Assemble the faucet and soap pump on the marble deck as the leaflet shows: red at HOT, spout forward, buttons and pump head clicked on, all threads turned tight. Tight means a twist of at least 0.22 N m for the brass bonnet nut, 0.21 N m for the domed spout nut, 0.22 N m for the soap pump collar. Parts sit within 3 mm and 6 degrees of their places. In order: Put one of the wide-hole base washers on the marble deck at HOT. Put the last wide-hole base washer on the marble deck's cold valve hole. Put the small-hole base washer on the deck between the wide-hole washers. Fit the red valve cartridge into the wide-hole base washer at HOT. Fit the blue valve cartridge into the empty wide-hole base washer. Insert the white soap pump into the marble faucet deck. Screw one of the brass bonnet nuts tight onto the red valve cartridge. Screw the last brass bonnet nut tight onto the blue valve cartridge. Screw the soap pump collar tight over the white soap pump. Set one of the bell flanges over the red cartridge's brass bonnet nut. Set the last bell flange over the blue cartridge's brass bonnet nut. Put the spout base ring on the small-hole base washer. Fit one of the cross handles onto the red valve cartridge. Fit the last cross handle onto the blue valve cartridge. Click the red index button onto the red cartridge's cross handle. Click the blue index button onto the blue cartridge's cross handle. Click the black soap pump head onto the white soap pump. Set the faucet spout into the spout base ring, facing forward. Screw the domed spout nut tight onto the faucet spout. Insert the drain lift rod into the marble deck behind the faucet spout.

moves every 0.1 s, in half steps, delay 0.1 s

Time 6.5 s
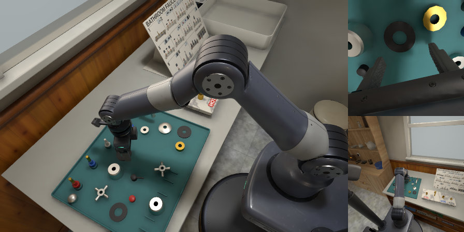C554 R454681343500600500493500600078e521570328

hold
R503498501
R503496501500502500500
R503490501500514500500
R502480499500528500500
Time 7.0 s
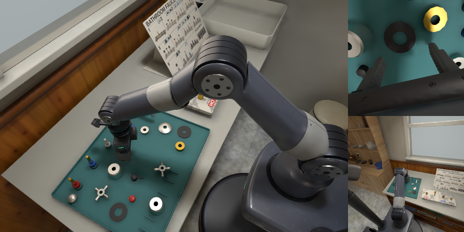C554 R454681343500600500494500600078e521570328

R497472499500548500500
R490470499500566500500
R483476494500576500500
R477486493500578500500
R481506495500578500500
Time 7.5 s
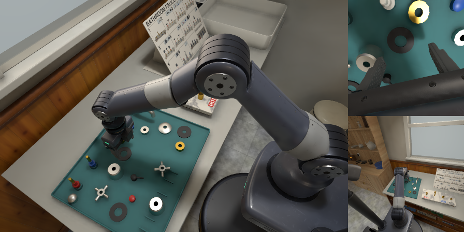C554 R451675342500600500548500588078e522569327

R492524498498572501500
R498530501498550501500
R501528502500526500500
R501516502500510500500
hold
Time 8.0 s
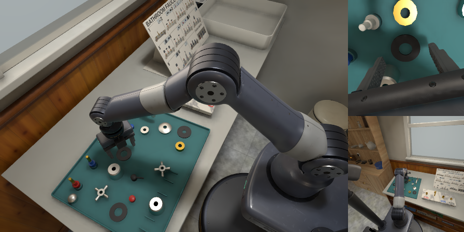C554 R449681342500600500582500557078e518574327

hold
hold
R503514498
R503528498
R502528499
R502520499501500502500
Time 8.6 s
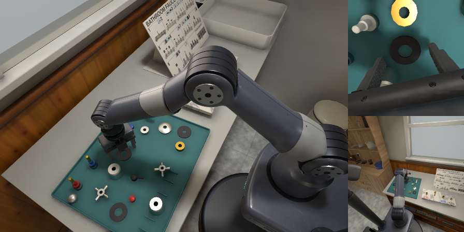C554 R449685341501600500583500556078e517576328

R502510499
hold
hold
hold
R503498501500500500460
R503498501500500500460
